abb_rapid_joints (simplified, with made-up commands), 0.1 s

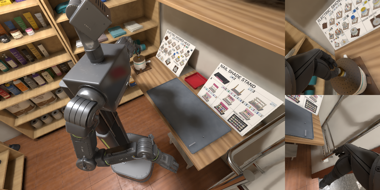R joints -17 18 -9 130 3 -75 19, 380 -199 138, 0 0 -100, 100 0 0, 81, tips 13 -10 103, 18 89 104, 3 90 105, -11 90 102, -24 88 86. L joints -50 16 85 89 61 -60 -15, -45 692 178, 0 0 -100, -46 -89 0, 9, tips 13 -28 104, 20 -48 105, 6 -50 105, -8 -34 56, -18 -33 50. Torso joints 931. Base. Camera 399 -407 925, -26 60 -75, 96 27 -11
T_ROB_R: MoveAbsJ [-16.7,17.9,-9.1,130.5,3.1,-74.8,19.0], v10, fine, tool0;
T_ROB_R: g_MoveTo 80.6;
T_ROB_R: Set_thumb [12.6,-10.4,103.3];
T_ROB_R: Set_index [17.7,89.0,104.3];
T_ROB_R: Set_middle [3.3,89.6,105.3];
T_ROB_R: Set_ring [-10.5,89.9,102.2];
T_ROB_R: Set_little [-23.7,87.9,85.8];
T_ROB_L: MoveAbsJ [-50.1,15.8,85.4,88.6,60.7,-59.5,-15.1], v10, fine, tool0;
T_ROB_L: g_MoveTo 9.2;
T_ROB_L: Set_thumb [12.5,-27.6,104.2];
T_ROB_L: Set_index [20.3,-48.3,105.3];
T_ROB_L: Set_middle [5.6,-50.4,105.0];
T_ROB_L: Set_ring [-8.1,-34.2,55.6];
T_ROB_L: Set_little [-17.7,-32.9,50.2];
Set_torso [930.5];
Set_base [0.0,0.0,0.0];

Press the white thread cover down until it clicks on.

T_ROB_R: Set_thumb [12.5,-10.3,103.3];
T_ROB_L: g_MoveTo 1.6;
T_ROB_L: Set_thumb [12.5,-31.6,104.2];
T_ROB_L: Set_index [20.3,-43.3,105.3];
T_ROB_L: Set_middle [5.6,-45.4,105.0];
T_ROB_L: Set_ring [-8.1,-34.2,54.9];
T_ROB_L: Set_little [-18.0,-33.3,49.5];
Set_base [0.0,0.1,0.0];
